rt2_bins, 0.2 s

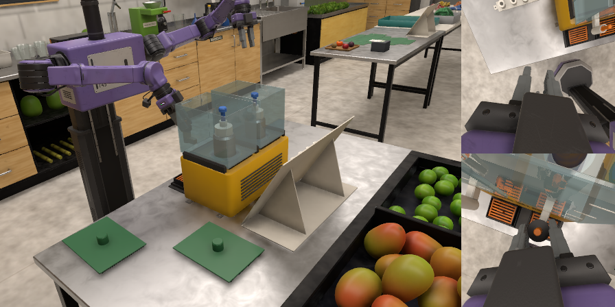R 533 -6 232, 43 25 -87, 51 -86 0, 37. L 475 428 427, 27 -12 -96, -40 -92 0, 26. Base. Camera 1455 -805 718, -60 66 -45, 76 65 -4

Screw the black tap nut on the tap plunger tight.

0 128 129 128 128 128 57 255 128 128 128 128 128 128 186 128 128 128
